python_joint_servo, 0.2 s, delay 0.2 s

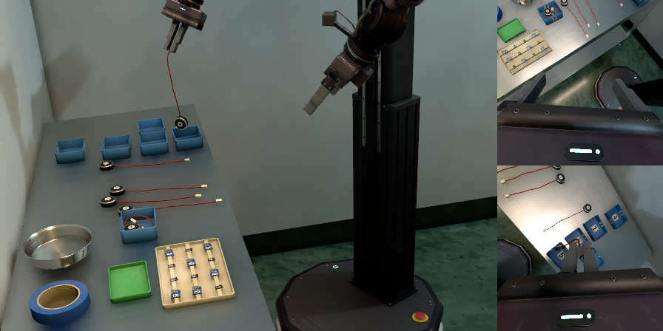R joints 92 107 -117 140 -40 -34 -111, 372 -343 305, 54 -3 -84, 47 -81 34, 9. L joints 65 97 -86 119 -43 19 -131, 392 298 316, 26 -56 -79, -91 -42 0, 110. Torso joints 933. Base. Camera 1286 1303 792, -52 -75 -42, -80 59 -7
right.servo_j([1.610, 1.870, -2.049, 2.437, -0.698, -0.596, -1.935])
right.gripper.move(0.009)
left.servo_j([1.134, 1.697, -1.495, 2.085, -0.743, 0.337, -2.284])
left.gripper.move(0.110)
torso.move(0.933)
base.move(0.000, 0.000, 0.000)

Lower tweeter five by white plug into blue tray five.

right.servo_j([1.564, 2.016, -2.162, 2.453, -0.508, -0.556, -2.331])
right.gripper.move(0.000)
left.servo_j([1.132, 1.691, -1.497, 2.080, -0.741, 0.335, -2.285])
torso.move(0.935)
